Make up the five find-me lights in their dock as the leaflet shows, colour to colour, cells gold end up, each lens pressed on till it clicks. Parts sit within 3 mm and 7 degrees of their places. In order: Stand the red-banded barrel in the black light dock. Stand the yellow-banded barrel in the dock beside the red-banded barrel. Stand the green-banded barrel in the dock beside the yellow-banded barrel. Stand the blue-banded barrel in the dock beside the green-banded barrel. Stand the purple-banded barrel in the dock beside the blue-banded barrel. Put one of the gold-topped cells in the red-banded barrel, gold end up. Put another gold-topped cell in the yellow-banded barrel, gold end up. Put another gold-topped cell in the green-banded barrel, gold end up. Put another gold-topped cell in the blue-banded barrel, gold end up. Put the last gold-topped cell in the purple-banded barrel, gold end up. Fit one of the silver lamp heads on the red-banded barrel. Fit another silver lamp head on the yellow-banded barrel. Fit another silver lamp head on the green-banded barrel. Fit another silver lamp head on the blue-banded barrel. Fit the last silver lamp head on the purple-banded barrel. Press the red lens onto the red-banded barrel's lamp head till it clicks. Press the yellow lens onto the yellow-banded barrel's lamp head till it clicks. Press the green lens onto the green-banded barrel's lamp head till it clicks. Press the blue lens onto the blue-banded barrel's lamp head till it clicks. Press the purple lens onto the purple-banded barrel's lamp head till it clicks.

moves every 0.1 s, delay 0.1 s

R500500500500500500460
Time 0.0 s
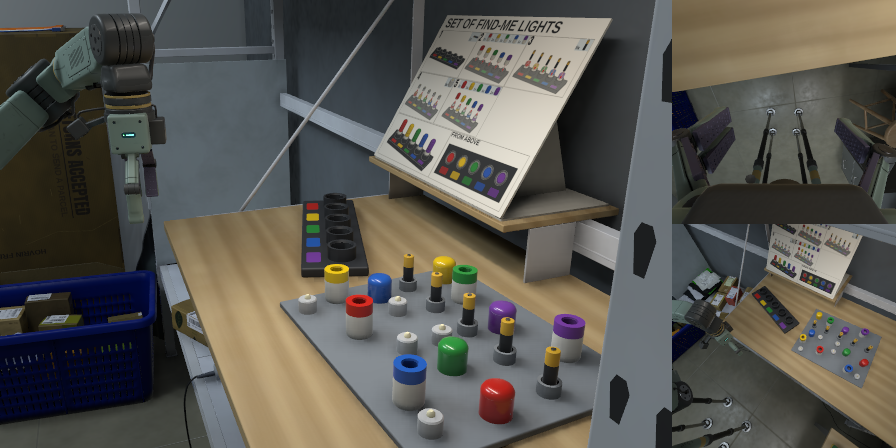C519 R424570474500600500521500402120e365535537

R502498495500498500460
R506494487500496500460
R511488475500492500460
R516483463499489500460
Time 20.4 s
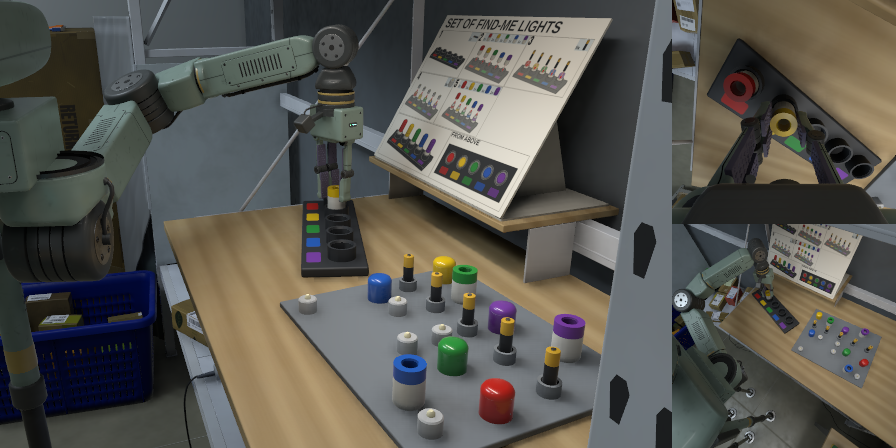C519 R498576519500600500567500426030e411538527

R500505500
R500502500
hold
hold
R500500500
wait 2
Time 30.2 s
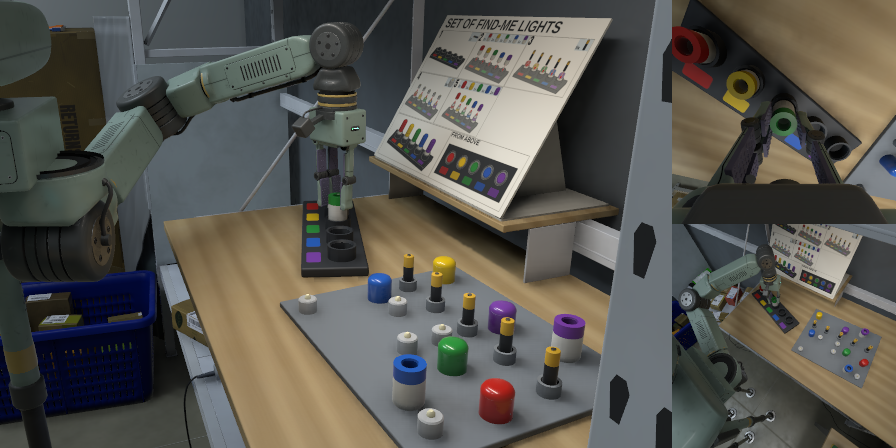C519 R498574503500600500567500426030e416541528

R500511500
R500507500
R500503500
hold
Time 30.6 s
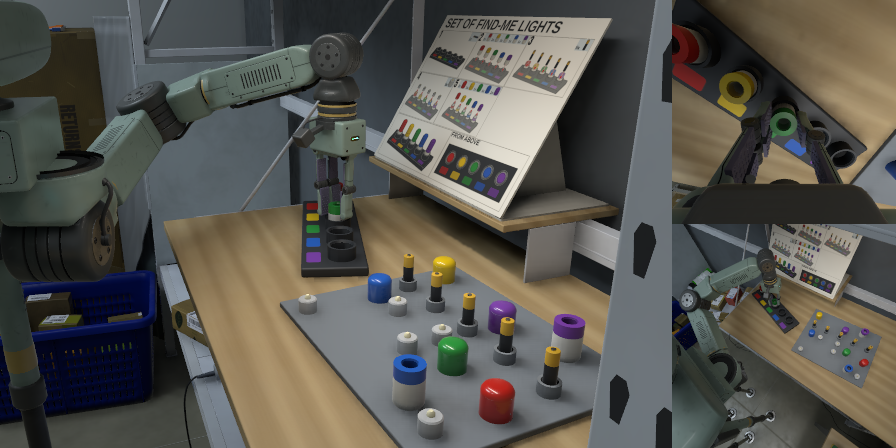C519 R498578503500600500567500426030e416543529

hold
R500500500
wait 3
R500500500500500500514
R500500500500500500513
hold
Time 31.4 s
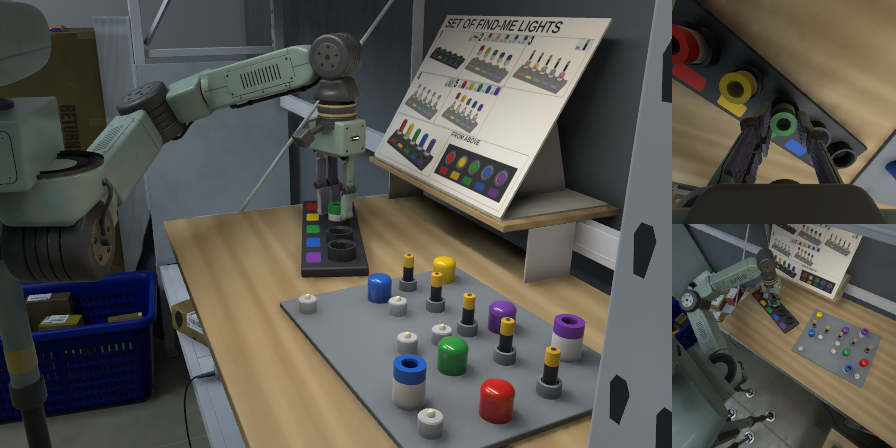C519 R498578503500600500567500426037e416543529

hold
R500497500
R500489500e498484495
R501480494e498472490
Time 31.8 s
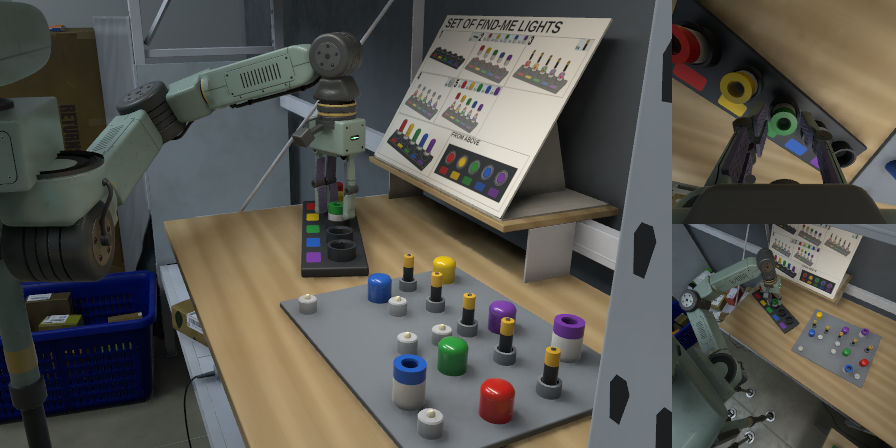C519 R498577503500600500567500426043e416543528

R503473482e505471488
R505475468
R507485454
R507495447
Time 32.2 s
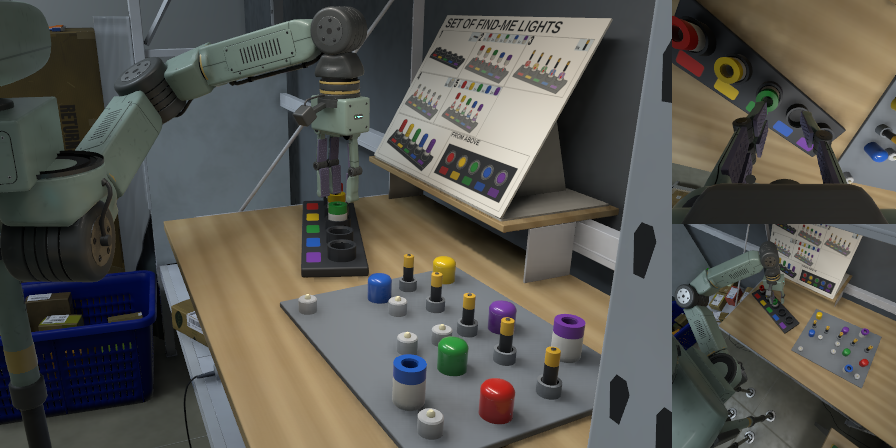C519 R500567491500600500567500426043e419532523

R508499442
R509499442
R509499442e538498488
R509499443
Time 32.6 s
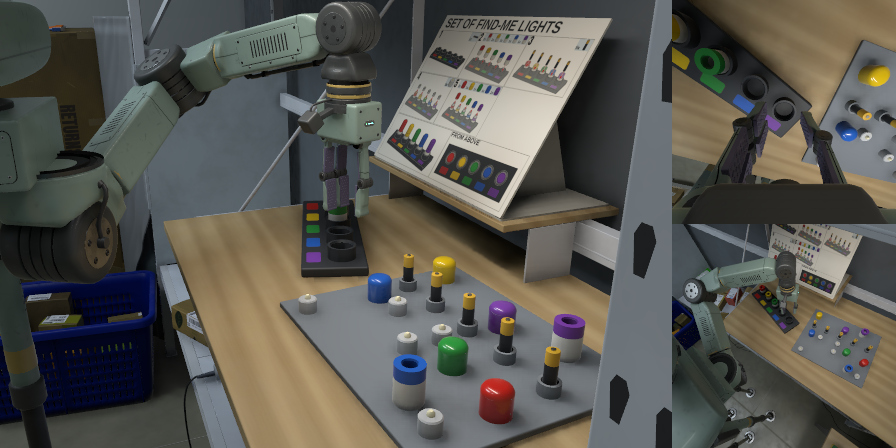C519 R503566471500600501567500426043e428528520

R509500443e541499483
R508499443e543502481
R508499442e543501477
R509499442e546504473
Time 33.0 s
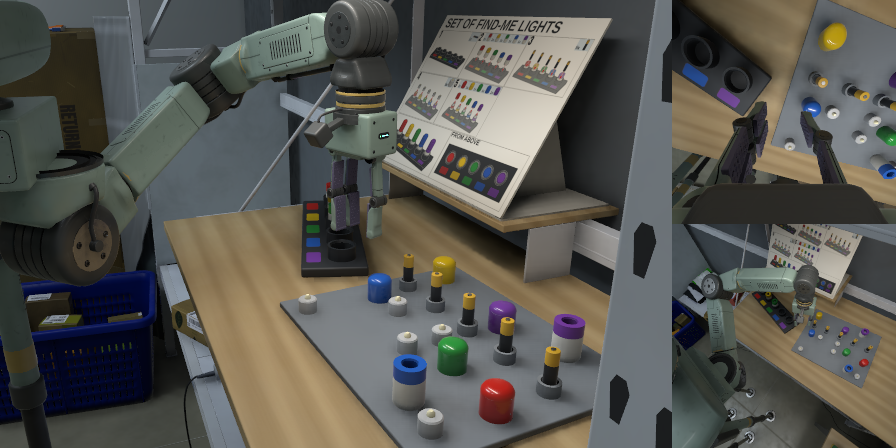C519 R507566444500600500567500426043e450527510

R508499443e543503470
R508500443
R509500442e540503462
R508499443e539505460
